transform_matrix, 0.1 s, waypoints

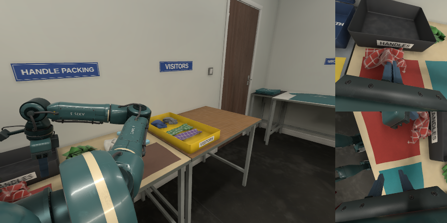R 414 -125 961, 7 12 -99, 100 -1 7, 41. L 535 37 874, 73 -14 -67, -17 -98 2, 2. Base. Camera -183 -186 1287, 75 -59 -30, -63 -78 -2
right matrix: -0.004 0.998 0.071 0.414 0.992 -0.005 0.124 -0.125 0.125 0.070 -0.990 0.961; gripper: 0.041
left matrix: 0.665 -0.172 0.726 0.535 -0.104 -0.985 -0.138 0.037 0.739 0.016 -0.673 0.874; gripper: 0.002
base: 0.000 0.000 0.000

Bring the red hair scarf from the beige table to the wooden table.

right matrix: -0.004 0.998 0.070 0.414 0.992 -0.005 0.124 -0.124 0.124 0.070 -0.990 0.961
left matrix: 0.656 -0.261 0.708 0.539 -0.168 -0.965 -0.201 0.037 0.736 0.013 -0.677 0.895; gripper: 0.000
base: 0.000 -0.001 0.000
